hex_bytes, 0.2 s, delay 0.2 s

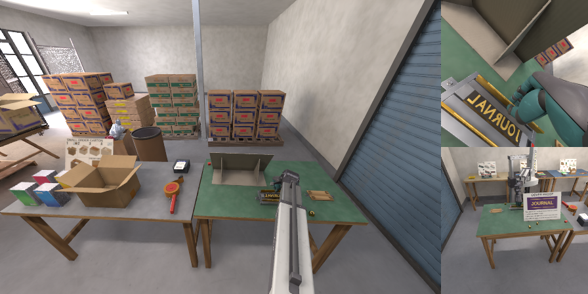R 364 734 693, 7 100 -3, -3 3 100, 0, tips 16 40 121, 21 54 121, 4 54 122, -12 53 119, -28 52 107. Base. Camera 786, 0 51 86, 100 0 0

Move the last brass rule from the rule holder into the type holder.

805805822800800800FFF800800800800800800800800800800800800800800800800800800
